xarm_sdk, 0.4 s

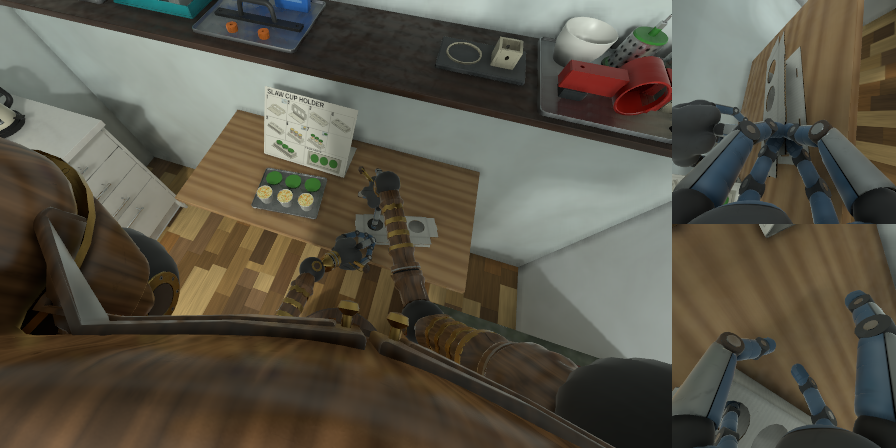R 689 -10 911, 38 6 -92, 17 -99 0, 40, tips 0 -30 179, 116 0 177, 0 29 179, -121 -1 174. L 480 -24 924, 68 -59 -43, -72 -64 -25, 1, tips 0 9 177, 10 1 177, 3 -11 179, -15 -2 177. Camera 93 16 1852, 42 10 -90, 24 -97 0
right.set_servo_cartesian([689.3, -10.2, 911.2, -180.0, -22.7, 9.5])
right.set_gripper_position(172)
right.move_thumb(0.0, -29.8, 179.2)
right.move_index(115.9, -0.1, 177.0)
right.move_middle(-0.5, 29.4, 178.7)
right.move_ring(-121.1, -0.7, 174.2)
left.set_servo_cartesian([480.1, -23.6, 923.6, -149.8, -60.0, -75.1])
left.set_gripper_position(3)
left.move_thumb(0.0, 9.4, 177.3)
left.move_index(10.1, 0.6, 177.3)
left.move_middle(2.5, -11.0, 179.2)
left.move_ring(-15.2, -1.8, 176.6)

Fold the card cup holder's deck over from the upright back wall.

right.set_servo_cartesian([689.7, -10.7, 909.4, -180.1, -23.9, 9.6])
right.set_gripper_position(170)
right.move_thumb(0.0, -29.0, 178.6)
right.move_index(116.6, -0.1, 177.0)
right.move_middle(-0.5, 28.7, 178.2)
right.move_ring(-118.4, 0.1, 175.5)
left.set_servo_cartesian([474.6, -24.0, 924.6, -149.9, -60.0, -74.5])
left.set_gripper_position(0)
left.move_thumb(0.0, -3.1, 169.7)
left.move_index(-9.5, -0.4, 164.6)
left.move_middle(0.0, 12.1, 164.7)
left.move_ring(-3.0, -1.9, 169.1)
